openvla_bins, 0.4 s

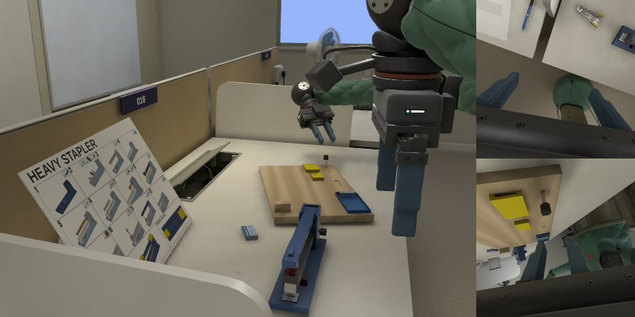R 286 -64 1491, 28 78 -57, 95 -16 25, 30. L 166 44 492, 1 96 30, 16 -29 94, 110. Camera 500, 0 -95 -30

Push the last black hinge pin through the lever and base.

129 131 131 127 128 128 71 128 128 128 128 128 128 255
